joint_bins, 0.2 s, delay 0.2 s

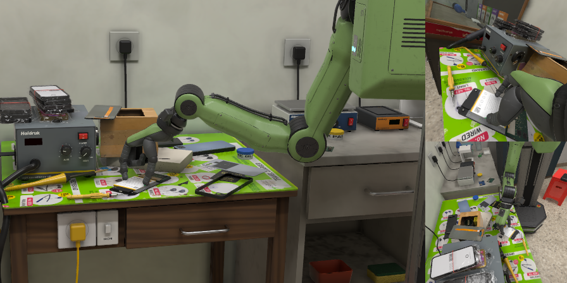R joints 14 11 99 -75 39, 570 -237 20, 13 20 -97, 84 -55 0, 28, tips 15 18 125, 15 78 126, 6 43 68, -10 40 60. Torso joints 598. Camera 461 1363 527, -4 -97 -25, -100 3 3

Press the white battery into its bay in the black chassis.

126 128 132 127 128 34 128 128 128 128 128 128 128 128 128 128 128 127 128
